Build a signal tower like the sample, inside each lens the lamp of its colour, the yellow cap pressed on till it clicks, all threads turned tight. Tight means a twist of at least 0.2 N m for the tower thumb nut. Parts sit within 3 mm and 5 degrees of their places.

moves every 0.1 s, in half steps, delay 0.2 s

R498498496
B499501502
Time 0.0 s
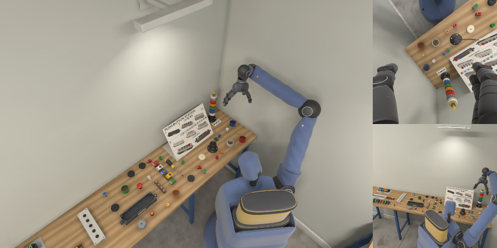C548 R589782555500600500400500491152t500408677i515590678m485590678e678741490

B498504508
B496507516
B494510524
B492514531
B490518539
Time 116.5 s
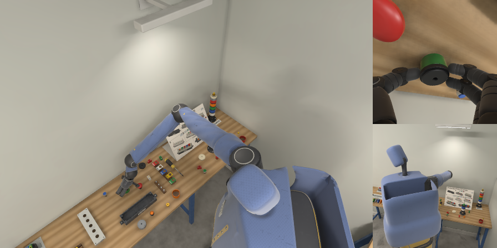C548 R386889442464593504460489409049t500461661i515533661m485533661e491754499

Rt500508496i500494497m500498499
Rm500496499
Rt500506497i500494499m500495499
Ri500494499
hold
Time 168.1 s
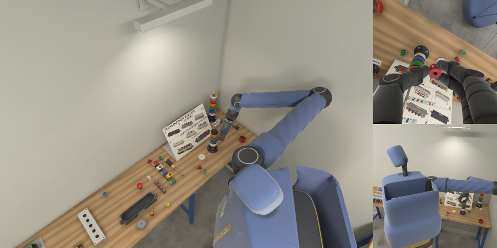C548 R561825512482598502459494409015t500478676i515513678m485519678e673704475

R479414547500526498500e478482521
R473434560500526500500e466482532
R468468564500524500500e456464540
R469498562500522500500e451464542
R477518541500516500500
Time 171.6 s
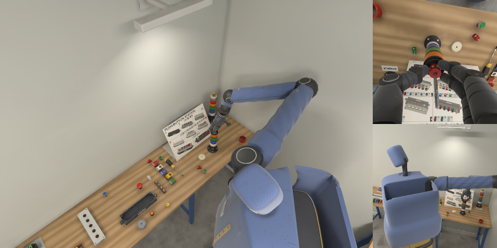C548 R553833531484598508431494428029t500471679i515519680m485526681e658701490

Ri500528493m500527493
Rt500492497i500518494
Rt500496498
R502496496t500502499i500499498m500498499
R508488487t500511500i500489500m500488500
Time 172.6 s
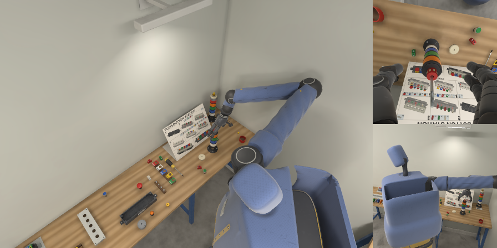C548 R556829525483598507433494426133t500421677i515576679m485577678e663698485

R445498412498462496500t500506500i500488500m500488500e462504537
R436504417498462496500t500508500i500488500m500488500e451512548
R428508418498462496500t500509500i500488500m500488500e439516558
R424510419500462496500t500509500i500488500m500488500e427522565
R420510421500462498500t500509500i500488495m500488496e412528569
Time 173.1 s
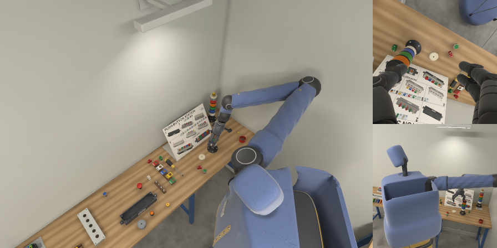C548 R546825502484599502461495408106t500431677i515559678m485559678e658697489

R418512421500462498500t500509500i500490493m500489493e404530570
R418514423500462498500t500510500m500494495e393540567
R418514423500462496500t500509500m500498496
R417512427502462498500t500511494
R417514427502462498500t500502500i500498499m500498499
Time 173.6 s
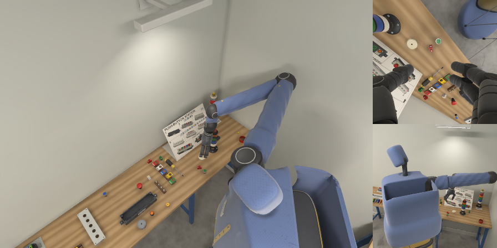C548 R525829481487599497496496400075t500445677i515542672m485542672e633705508

R417514427500464498500t500509500i500493498m500493498
R417516427502464498500t500504498i500499500m500499500
R419516427502462498500t500510497i500496500m500496499
R421516427502462498500t500512496i500494499m500494499
R419518427502462498500t500498496i500503500m500503500
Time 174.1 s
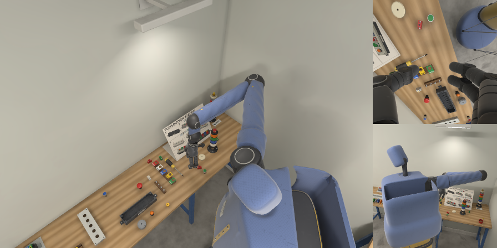C548 R502834462491599494531497405059t500457675i515538670m485538670e595719523

R419518427502462500500e359542501
R421520427504462500500e360542493
R421518427504462500500e363542484
R426522424502464498500e368540476
R424522423502464500500e363516468
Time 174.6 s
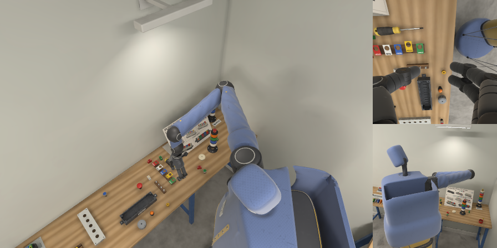C548 R482839445495600493560497420059t500459670i515540670m485539670e554733525

R426526422504462500500e359488465
R426526420504462502500e358468457
R428528420502464502500e365464448
R432528420502464500500e376484442
R436530419502464500500e387508435
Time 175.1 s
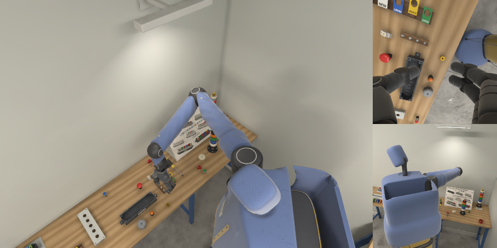C548 R459847423499600495586498449062t500457669i515541671m485541670e513735514

R438534417502464502500e397522432
R440538419502464504500
R442542416502464502500
R444546418502464502500
R448550420502464504500
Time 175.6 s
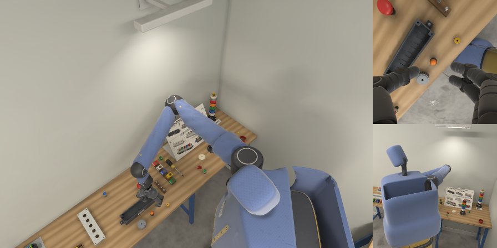C548 R442856403501600497598498478062t500457669i515541671m485541670e480736495

R455554429502464504500
R465556442502468504500e452532439
R479548462502478504500
R492536481500490502500
R499518494
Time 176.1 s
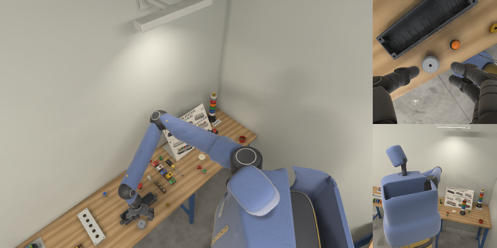C548 R427872382501600500599499515062t500457669i515541671m485541670e461745475

hold
hold
hold
R502498498
hold
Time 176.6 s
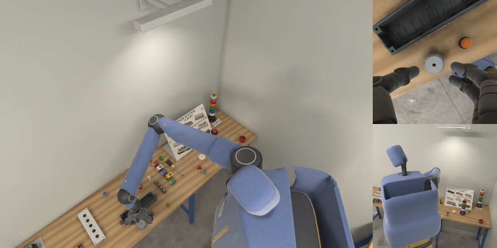C548 R425878380500600500598500519062t500457669i515541671m485541670e459748472

R504498498
hold
R504498498
hold
hold
hold
